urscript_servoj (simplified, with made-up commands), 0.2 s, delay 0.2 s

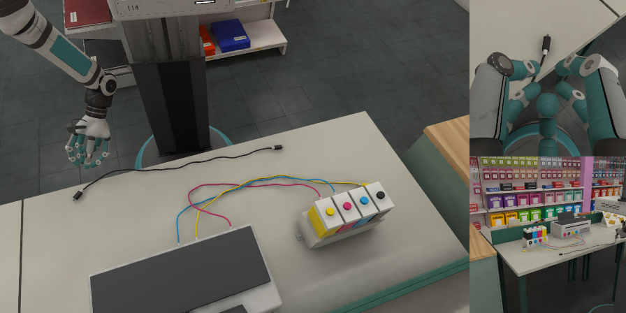R joints 54 77 124 -19 -68 135, 359 -289 66, 64 -37 -68, -77 -23 -60, 29, tips 0 -28 146, 27 -9 146, 11 15 147, 12 -17 93, -17 -5 146. Torso joints 940. Camera 920 45 897, -51 13 -85, 19 98 4
servoj([0.9505, 1.3496, 2.1720, -0.3305, -1.1834, 2.3518])
rq_move(207)
set_thumb([0.000, -0.028, 0.146])
set_index([0.027, -0.009, 0.146])
set_middle([0.011, 0.015, 0.147])
set_ring([0.012, -0.017, 0.093])
set_little([-0.017, -0.005, 0.146])
set_torso([0.940])

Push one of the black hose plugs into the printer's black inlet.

servoj([0.9347, 1.3564, 2.1362, -0.3322, -1.1553, 2.3630])
set_ring([0.013, -0.017, 0.093])
